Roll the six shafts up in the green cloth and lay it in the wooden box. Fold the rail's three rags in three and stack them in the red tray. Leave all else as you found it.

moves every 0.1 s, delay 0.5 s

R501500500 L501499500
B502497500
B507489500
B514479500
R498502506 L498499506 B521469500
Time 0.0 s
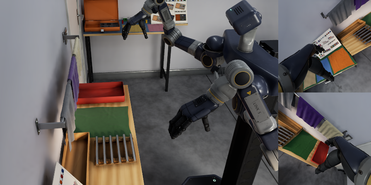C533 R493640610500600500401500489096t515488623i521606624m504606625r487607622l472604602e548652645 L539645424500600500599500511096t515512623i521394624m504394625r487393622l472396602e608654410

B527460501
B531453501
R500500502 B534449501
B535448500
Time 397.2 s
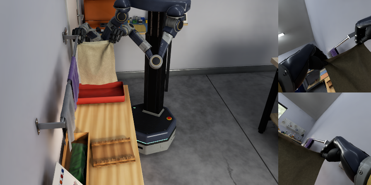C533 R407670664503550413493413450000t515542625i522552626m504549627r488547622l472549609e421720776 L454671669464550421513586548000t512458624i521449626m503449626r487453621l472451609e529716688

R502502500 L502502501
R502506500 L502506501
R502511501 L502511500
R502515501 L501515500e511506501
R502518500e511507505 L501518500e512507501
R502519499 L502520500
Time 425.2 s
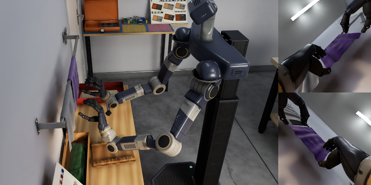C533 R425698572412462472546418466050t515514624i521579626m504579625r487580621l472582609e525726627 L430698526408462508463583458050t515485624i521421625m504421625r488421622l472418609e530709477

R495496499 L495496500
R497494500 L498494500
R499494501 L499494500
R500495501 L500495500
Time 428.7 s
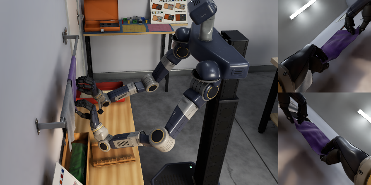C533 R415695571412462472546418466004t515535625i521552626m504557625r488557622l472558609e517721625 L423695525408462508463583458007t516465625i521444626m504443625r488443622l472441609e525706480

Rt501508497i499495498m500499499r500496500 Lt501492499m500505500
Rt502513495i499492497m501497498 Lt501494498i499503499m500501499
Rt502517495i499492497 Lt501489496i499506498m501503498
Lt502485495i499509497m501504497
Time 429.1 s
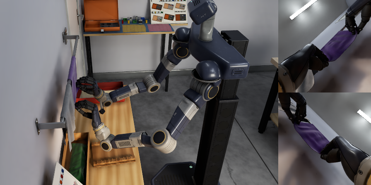C533 R417695572412462472546418466000t514538626i521550626m504551626r487551622l472551609e519722626 L425695525408462508462582457000t514461625i521448626m504449625r487449622l472449610e526707478

Ri499493497
hold
R501499500
hold
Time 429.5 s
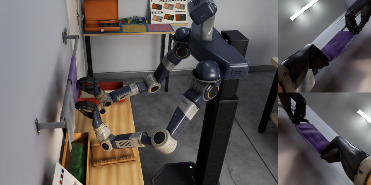C533 R418695572412462472546418466000t514538626i521548625m504550625r487547622l472549609e520723626 L425695525408462508462582457000t514461625i521449626m504450626r487453622l472451610e526707478

hold
Rt502519494i499491497m500496498 Lt502483494i499509497m500505498
Rt502520493e501501492 Lt502482493i499510496
Re503503486
Ri497490496e503503485 Lm501505497
Re502502486
Re502501486
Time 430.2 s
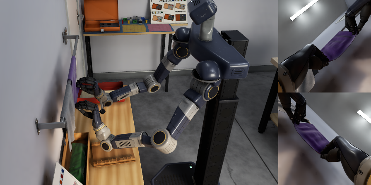C533 R418695572412462472546418466000t514539626i522548625m504550626r487547622l472549609e519723626 L425695525408462508462582457000t515460625i522449626m504450626r487453622l472451610e526707478

Rm500495498e502501486
Re501501485
Re501500485
Re500499486
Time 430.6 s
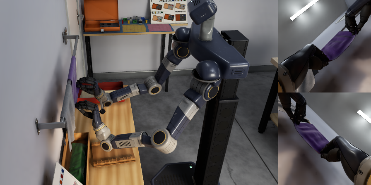C533 R418695572412462472546418466000t514540625i522549625m504550626r487547622l472549609e522724620 L425695525408462508462582457000t515459625i523449626m504450626r487453622l472451610e526706478

Re500498486
Re500498486 L502499500
R504497501500500499500 L504497501501499499500
R508494501500501497500 L507495501501498497500
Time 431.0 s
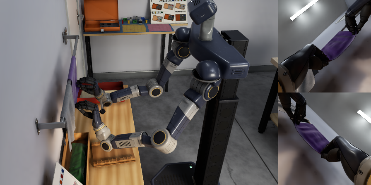C533 R418695572412462472546418466000t514540625i521549625m503550626r487547622l472549609e523725614 L425695525408462508462582457000t515459625i523449626m504450626r487453622l472451610e526707478

R513490501499502495500 L511491502502498495500
R518487501499503493500 L515488502502497493500
R522485501499504492500 L518485503502496492500e526511488
R523483502499505491500 L520483503503496491500
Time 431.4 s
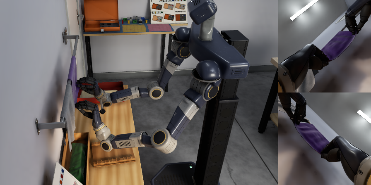C533 R418695572412462472546418466000t514540625i521549625m503550626r487547622l472549609e525725609 L425694525408462508462582457000t515459625i523449626m504450626r487453622l472451610e527707478

R522483502498505490500 L519482503503496490500
R520483502498504490500 L518483503503496490500
R518483502498504490500 L517483503503496491500
R516482502498505490500 L515483502504496491500
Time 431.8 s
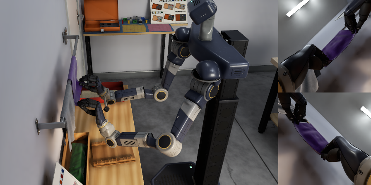C533 R423691572408470476537414465000t514540625i521550625m503550626r487547622l472549609e537730611 L430691526405470502472586458000t515459625i523449626m504450626r487453622l472451610e536710473

R516482502498505490500 L515482502504496490500
R516481502498505490500 L516481502504495490500
R514481502498505490500 L515480502504495490500
R513482502497504490500 L513481502504496490500
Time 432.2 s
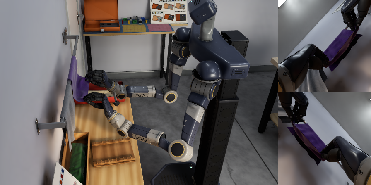C533 R432684573403484482521409465000t514541625i521550625m503550626r487547622l472549609e549734613 L437684527401485495488591462000t515459625i523449626m504450626r487453622l472451610e548716472

R511483501497503490500 L512483501504497491500
R510485500498502490500 L511485500505498492500e499505516
R509487500497501489500e504493470 L509485499506499491500e489496497
R508487502495500488500 L508486499507500490500e481489483
